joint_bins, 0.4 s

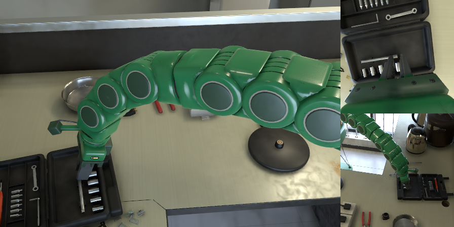R joints -64 25 4 8 12 19 130, 461 804 35, -2 35 -94, 98 19 5, 18. Camera -129 637 759, 73 -6 -68, -8 -100 0

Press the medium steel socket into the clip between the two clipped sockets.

128 128 128 128 130 127 126 49
